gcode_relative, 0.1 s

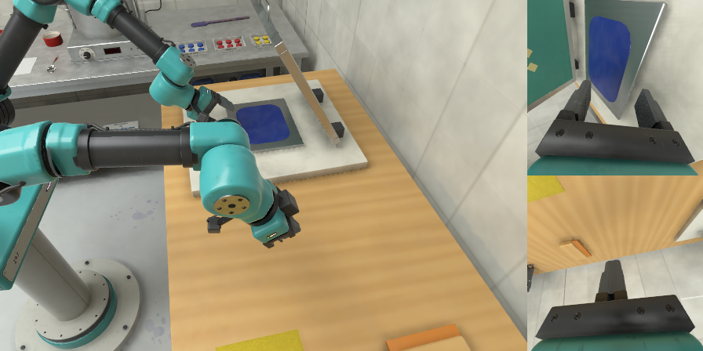R 871 -345 247, 51 11 -85, -14 99 5, 0. L 738 192 109, 76 11 -64, -63 -9 -77, 70. Camera 798 -706 784, 5 68 -73, 100 -8 0

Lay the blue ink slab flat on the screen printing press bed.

T1 G91 G1 X0.0 Y0.0 Z0.0 A0.0 B0.0 C0.0 S0.3
T2 G91 G1 X-8.5 Y-1.1 Z10.6
